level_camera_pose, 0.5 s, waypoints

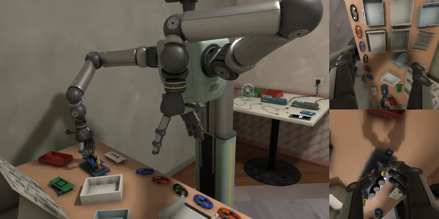R -432 569 1109, 1 100 6, 14 -6 99, 19, tips 0 -19 145, 23 17 147, 0 17 147, -23 18 146. L 21 296 626, 0 100 -1, -79 -1 -61, 126, tips 0 76 145, 23 -74 147, 0 -74 147, -23 -74 147. Base. Camera 645, -2 30 95, 100 5 0
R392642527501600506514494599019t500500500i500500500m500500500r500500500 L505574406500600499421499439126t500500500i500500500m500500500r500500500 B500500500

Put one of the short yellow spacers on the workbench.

R392642527501600506514494599000t500510497i500495499m500493498r500494499
